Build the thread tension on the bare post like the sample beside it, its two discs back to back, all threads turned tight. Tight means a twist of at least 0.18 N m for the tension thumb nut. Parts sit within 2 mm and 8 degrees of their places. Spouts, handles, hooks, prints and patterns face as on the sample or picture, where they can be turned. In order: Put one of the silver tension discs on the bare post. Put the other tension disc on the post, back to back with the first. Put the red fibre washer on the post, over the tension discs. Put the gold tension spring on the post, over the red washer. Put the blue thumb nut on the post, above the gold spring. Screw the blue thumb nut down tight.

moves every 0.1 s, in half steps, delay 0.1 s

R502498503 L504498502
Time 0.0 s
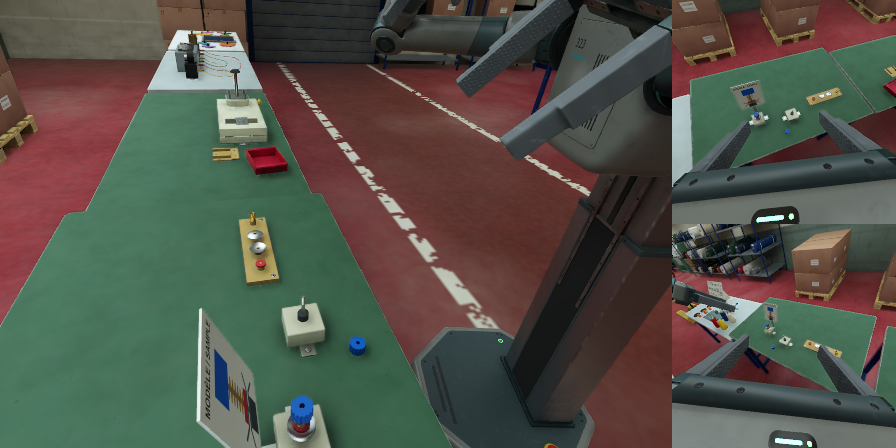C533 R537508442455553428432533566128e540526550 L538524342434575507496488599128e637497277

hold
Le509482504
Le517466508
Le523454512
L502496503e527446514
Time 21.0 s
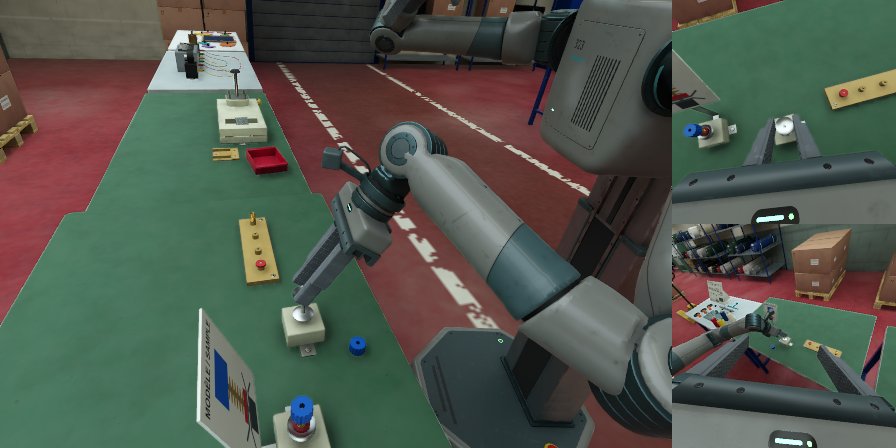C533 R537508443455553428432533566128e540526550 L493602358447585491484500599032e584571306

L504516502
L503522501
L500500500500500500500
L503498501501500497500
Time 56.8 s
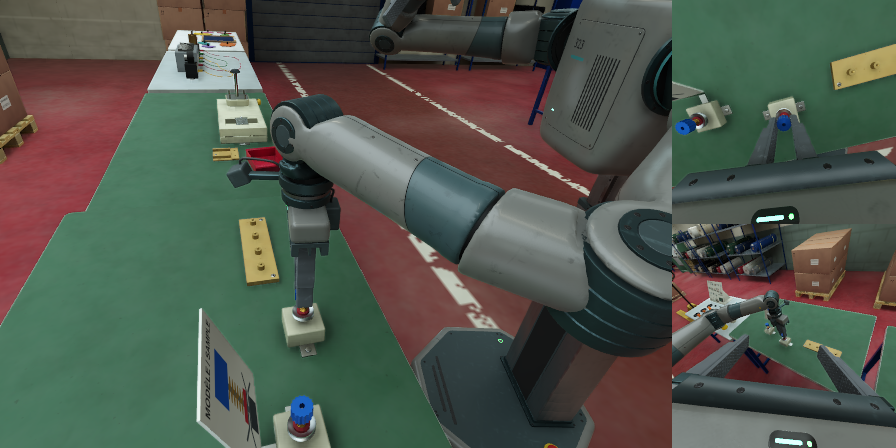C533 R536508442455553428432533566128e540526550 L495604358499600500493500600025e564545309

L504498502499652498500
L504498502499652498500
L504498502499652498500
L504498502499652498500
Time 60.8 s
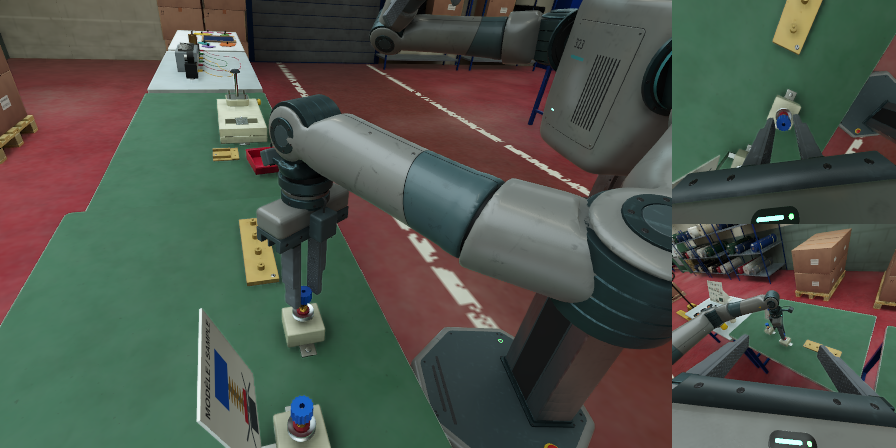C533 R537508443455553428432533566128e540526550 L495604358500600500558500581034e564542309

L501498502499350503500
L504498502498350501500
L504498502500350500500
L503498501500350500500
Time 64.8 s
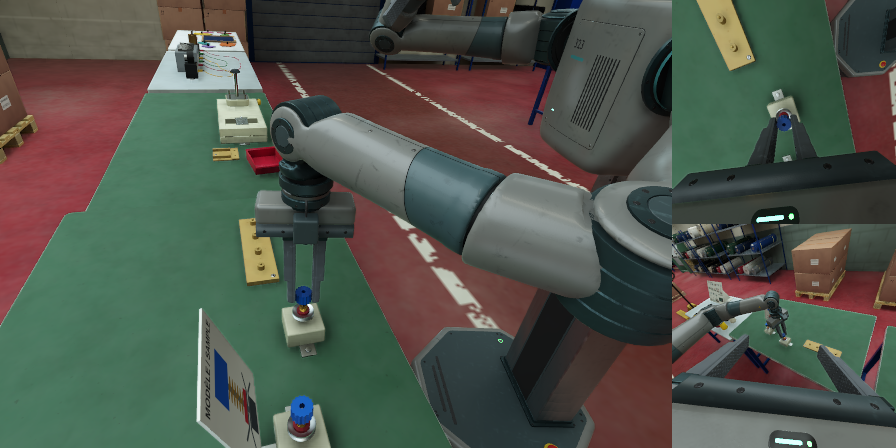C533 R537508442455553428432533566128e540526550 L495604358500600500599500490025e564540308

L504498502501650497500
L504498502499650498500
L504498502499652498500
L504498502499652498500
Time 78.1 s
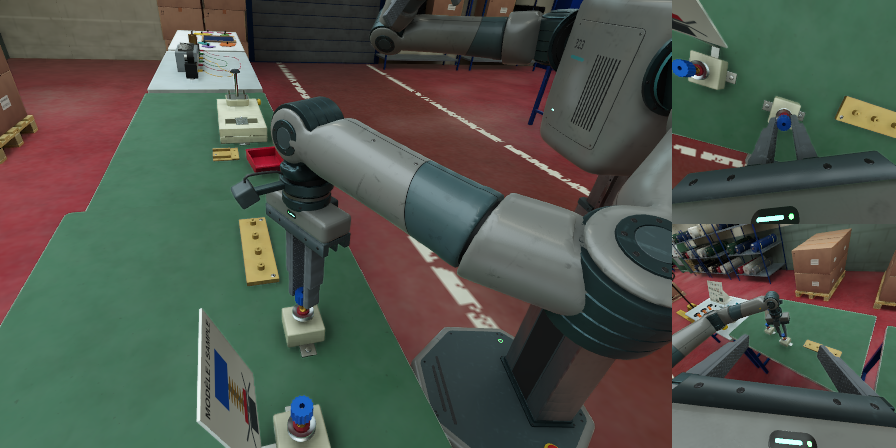C533 R537508443455553428432533566128e540526550 L495604358499600500439500579026e565547310

L503498501499568498500
L503498501499556498500
L503498501499552498500
L503496501499550498500
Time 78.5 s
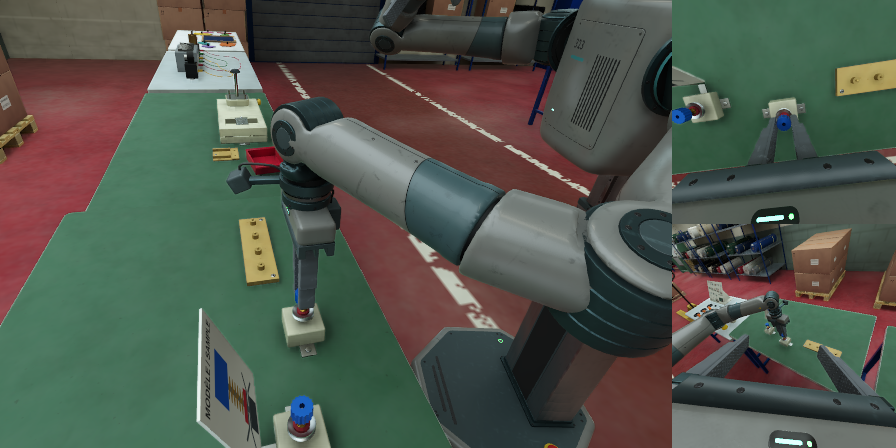C533 R537508443455553428432533566128e540526550 L495604358500600500477500597026e565545309

L503498501499550498500
L503498501499550498500
L503498501500550500500
L501498502500550500500
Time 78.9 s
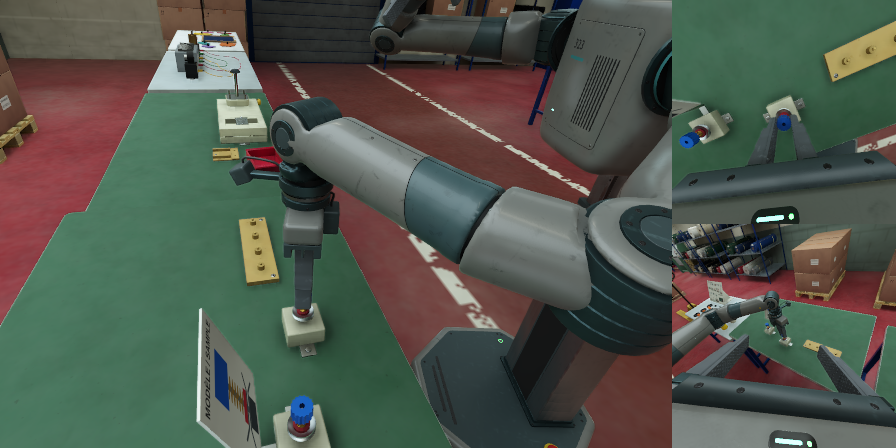C533 R537508443455553428432533566128e540526550 L495604358500600500501500600026e564544309

L501498502500550500500
L501498502500554500500
L502498503500580500500
L502498503500608500500
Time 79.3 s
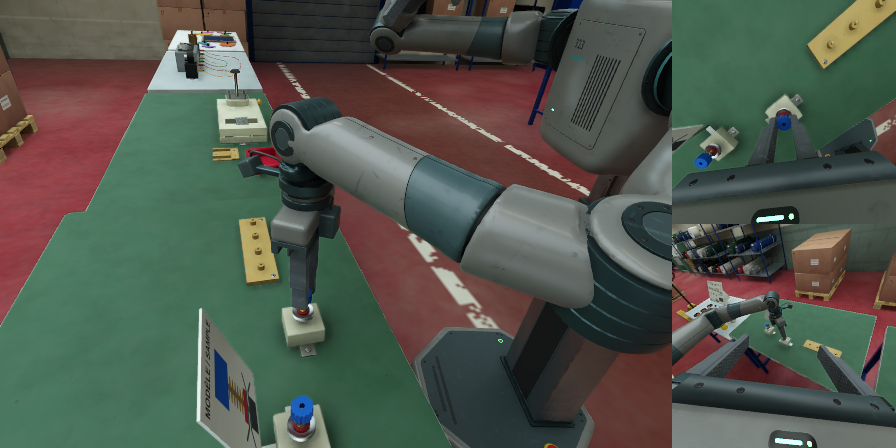C533 R537508442455553428432533566128e540526550 L495604358500600500529500596026e564543309

L502498503499632498500
L504498502499640498500
L504498502500620500500
L504498502500592500500
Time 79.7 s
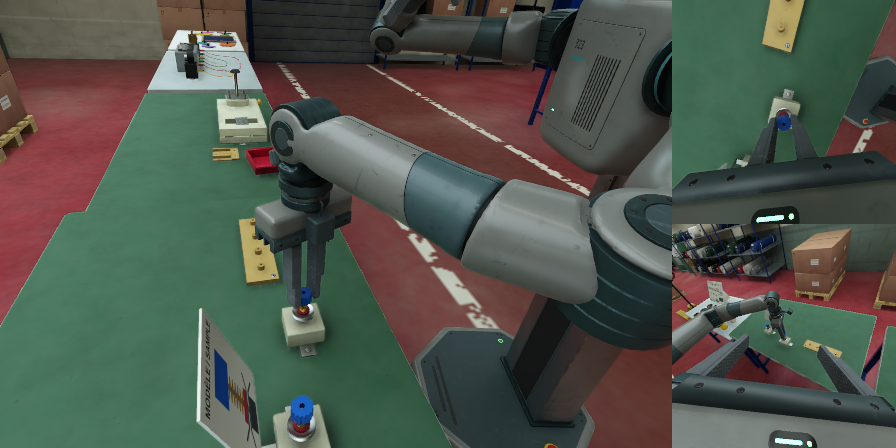C533 R537508442455553428432533566128e540526550 L495604358500600500582500558026e564542309

L504498502500568500500
L504498502500556500500
L502498503500552500500
L502498503500554500500
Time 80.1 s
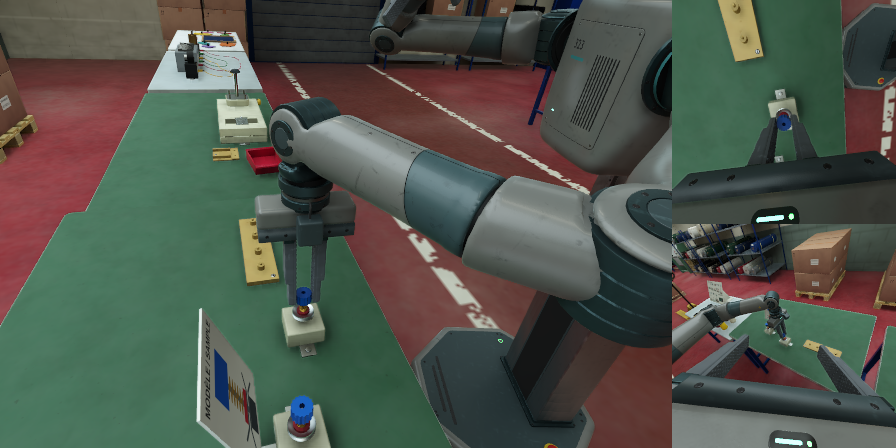C533 R536508442455553428432533566128e540526550 L495604358500600500598500522026e564541308

L502498503500580500500
L504498502500608500500
L504498502500632500500
L504498502500644500500
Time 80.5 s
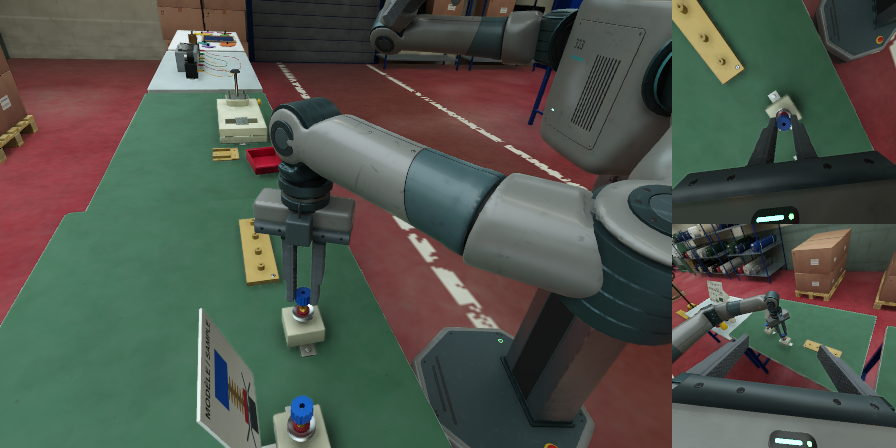C533 R537508442455553428432533566128e540526550 L495604358500600500598500478026e564540308

L504498502499648498500
L504498502499650498500
L504498502499650498500
L504498502499652498500
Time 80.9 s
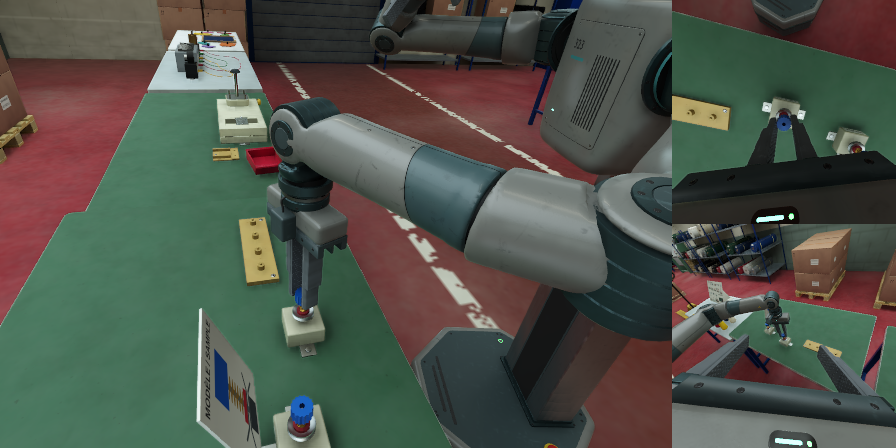C533 R537508442455553428432533566128e540526550 L495605358500600500554500416026e564538308

L504498502499652498500
L504498502499644498500
L504498502499606498500
L505498501499562498500
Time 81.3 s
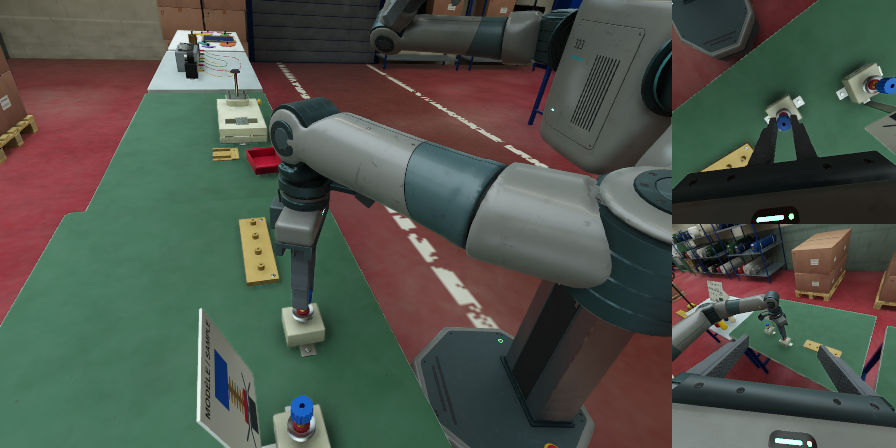C533 R537508442455553428432533566128e540526550 L495605358500600500478500402026e564536308

hold
hold
hold
hold
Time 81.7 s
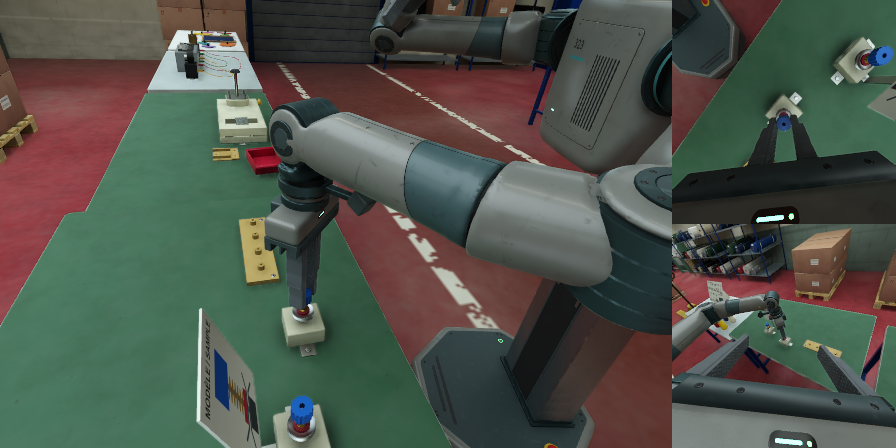C533 R536508443455553428432533566128e540526550 L495605358500600500460500408026e564536307

L504496502500490500510
L504496502498476501509
L504496502498438501500e494500506
L503498501498400501500
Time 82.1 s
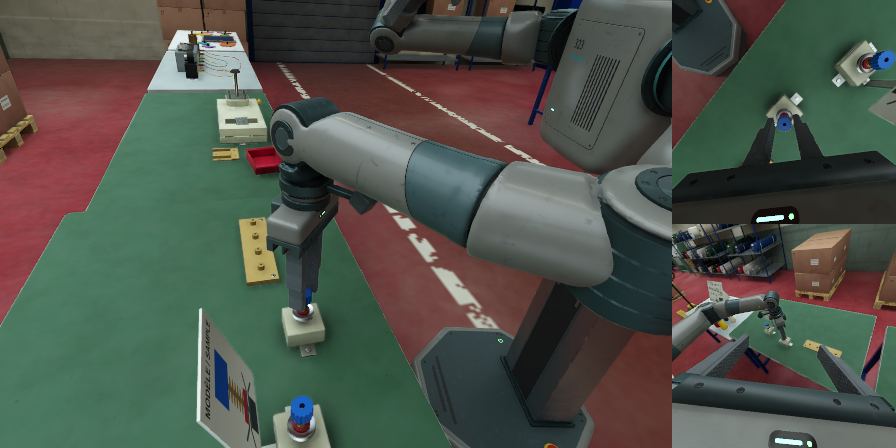C533 R537508443455553428432533566128e540526550 L495604358500600500466500406035e564536307

L503498501500372500500
L502498499500358500500
L502498499500352500500
L503498501500350500500
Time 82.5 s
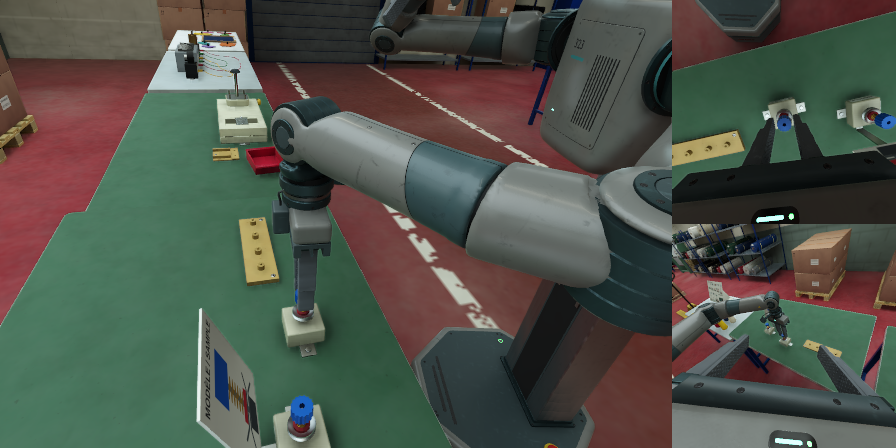C533 R537508443455553428432533566128e540526550 L495604358500600500530500405035e564537308

L503498501500348500500
L503498501500350500500
L501498502501350502500
L501498502499350503500
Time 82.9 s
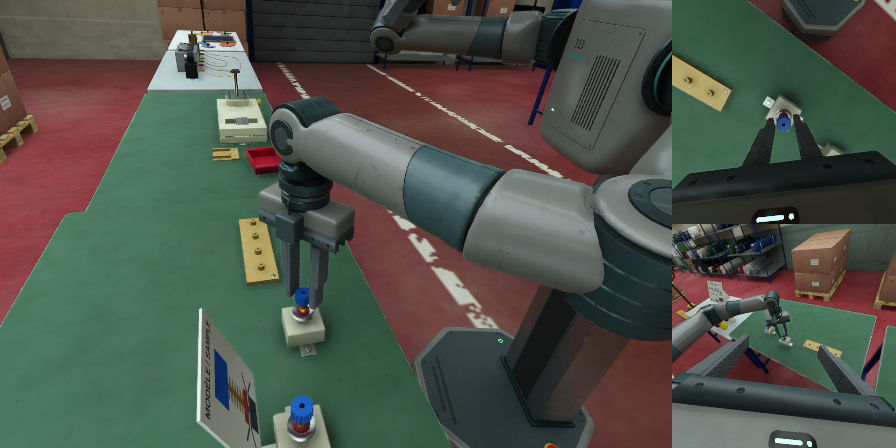C533 R537508443455553428432533566128e540526550 L495604358500600500590500456035e564539308

L503498501498350501500e499506503
L503498501498348501500
L503498501500348500500
L501498502501348502500
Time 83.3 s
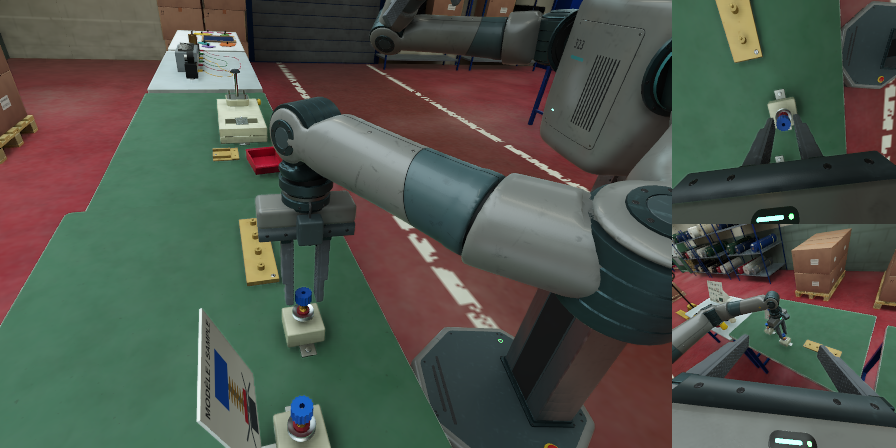C533 R537508443455553428432533566128e540526550 L495605358500600500590500543035e564540308

L501498502501350502500
L503498501499350503500
L504498502500350500500
L503498501500350500500
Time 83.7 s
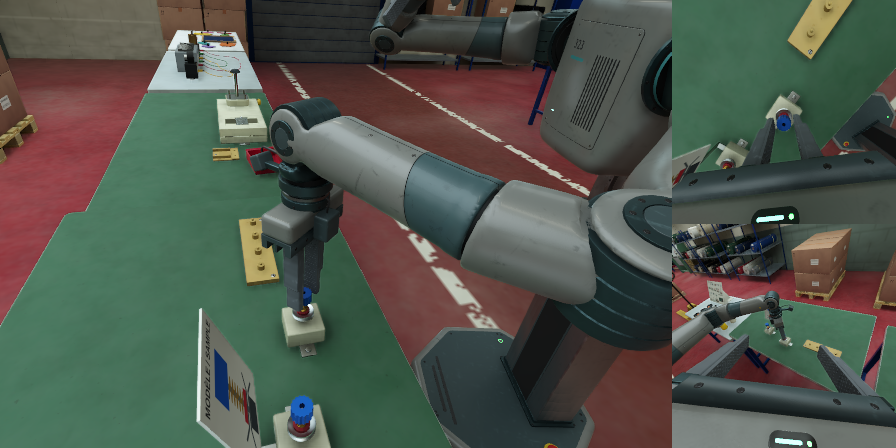C533 R537508443455553428432533566128e540526550 L495605358500600500541500591035e564542309

L501496502500350500500
L501498502498350501500
L501498502498350501500
L503498501498348501500
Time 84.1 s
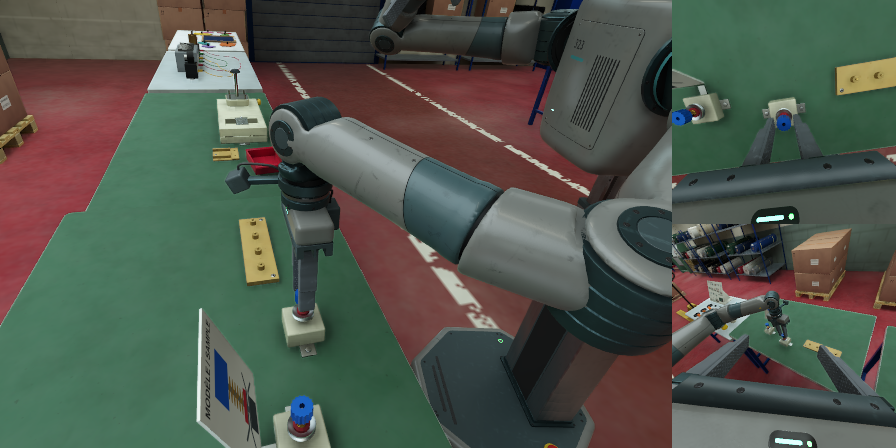C533 R537508443455553428432533566128e540526550 L495604358500600500463500593035e564545309

L503498501498348501500
L503498501500348500500
L503498501500350500500
L503498501500350500500
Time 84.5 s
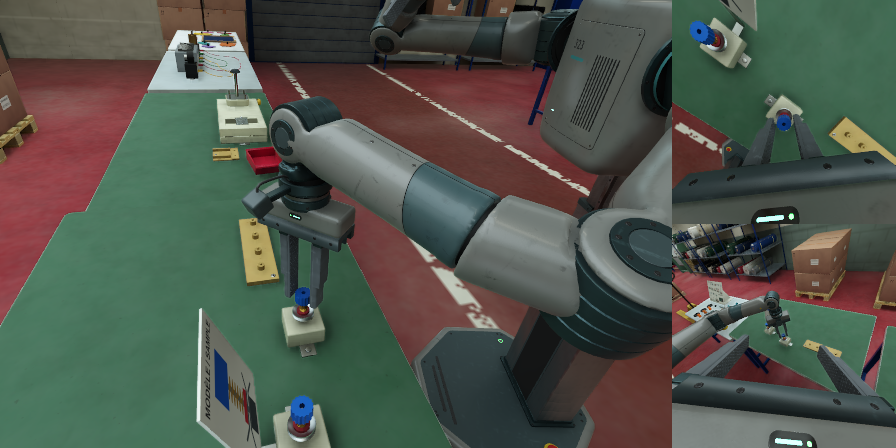C533 R537508443455553428432533566128e540526550 L495604358500600500407500537035e564548310

L503498501498350501500
L503496501498356501500
L504498502498394501500
hold
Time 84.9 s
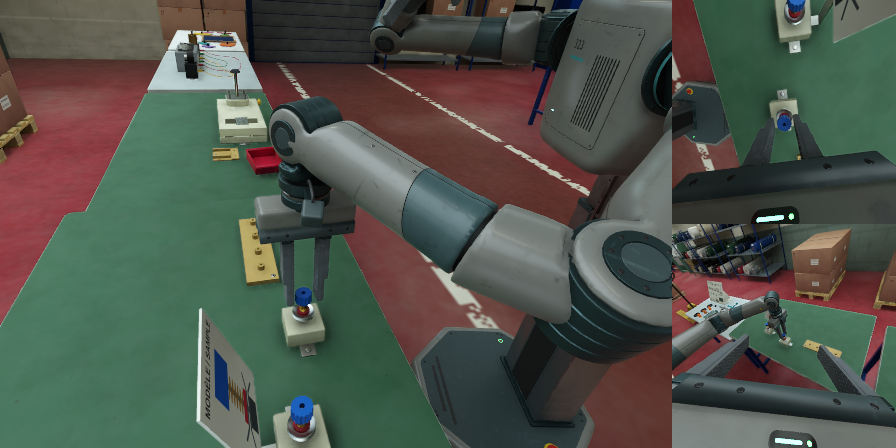C533 R537508443455553428432533566128e540526550 L495604358500600500408500461035e565551311

L501498502500474500500
hold
hold
L503498501
